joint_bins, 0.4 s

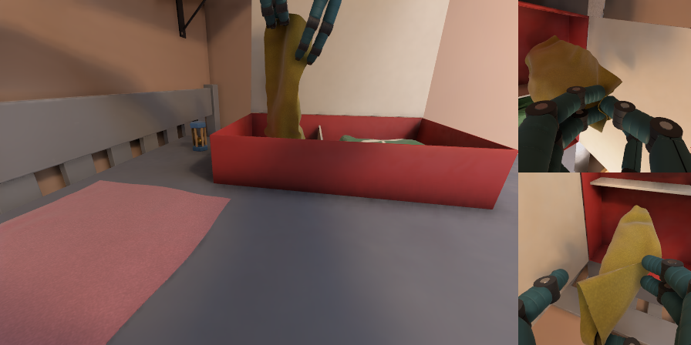R joints 125 42 -80 62 -79 68 44, 694 -9 1028, 35 34 -87, -93 1 -37, 74, tips 0 -46 146, 12 45 146, -12 45 146. L joints 109 44 -50 89 -126 87 62, 679 45 1073, 69 -13 -71, 72 4 69, 0, tips 0 5 143, 12 -8 145, -12 -5 145. Torso joints 400. Base. Head 8 22. Camera 190 13 965, 92 13 -37, 14 -99 0

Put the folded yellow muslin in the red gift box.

129 130 126 140 124 124 143 122 128 132 128 128 125 128 128 125 128 128 128 128 128 128 128 128 0 128 128 128 128 128 128 128 128 128 128 128 128 128 128 128
